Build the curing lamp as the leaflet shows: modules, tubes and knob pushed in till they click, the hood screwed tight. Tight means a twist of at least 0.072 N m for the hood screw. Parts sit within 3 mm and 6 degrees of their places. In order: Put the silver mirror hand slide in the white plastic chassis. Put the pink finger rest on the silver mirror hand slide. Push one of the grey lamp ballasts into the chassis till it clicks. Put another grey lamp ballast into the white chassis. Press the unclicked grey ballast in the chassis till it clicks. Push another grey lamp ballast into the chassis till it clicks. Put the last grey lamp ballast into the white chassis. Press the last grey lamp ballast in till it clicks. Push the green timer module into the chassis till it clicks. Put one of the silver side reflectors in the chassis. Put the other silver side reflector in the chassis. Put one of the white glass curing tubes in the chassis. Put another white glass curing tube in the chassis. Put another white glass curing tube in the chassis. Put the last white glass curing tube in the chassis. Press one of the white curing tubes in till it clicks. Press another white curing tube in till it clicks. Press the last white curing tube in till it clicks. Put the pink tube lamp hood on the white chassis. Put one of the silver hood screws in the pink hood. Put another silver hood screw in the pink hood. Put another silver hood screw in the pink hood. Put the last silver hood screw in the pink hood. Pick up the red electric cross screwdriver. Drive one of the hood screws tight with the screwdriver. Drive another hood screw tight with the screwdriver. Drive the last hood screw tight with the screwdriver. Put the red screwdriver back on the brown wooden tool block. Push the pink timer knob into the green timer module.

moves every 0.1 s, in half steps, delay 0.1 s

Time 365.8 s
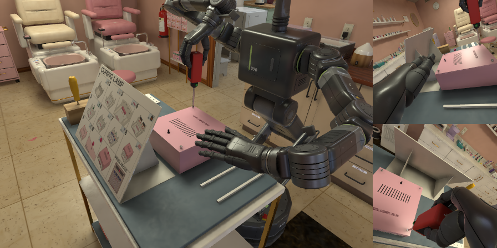C532 R511572470500600499409499458036t515521624i520572625m504572625r488570621l472567609e492530549 L533608378481585549580543457030t555396574i527356597m504346602r482355598l460378585e617585392

hold
hold
hold
hold
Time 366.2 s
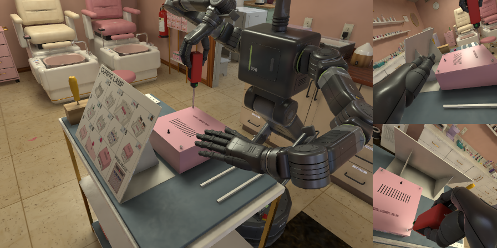C532 R511572470500600499409499458036t515521624i520572625m504572625r488570621l472567609e492530549 L533609378481585549580542457030t555396574i527356597m504346602r482355598l460378585e617585392

hold
hold
hold
hold
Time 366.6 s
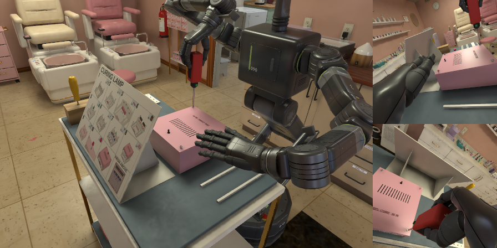C532 R511572470500600499409499458036t515521624i520572625m504572625r488570621l472567609e492530549 L533609378481585549580542457030t555396574i527356597m504346602r482355598l460378585e617585392

R500506504
R500508504
R500510504
R500510504500500498500i500476493r501494499
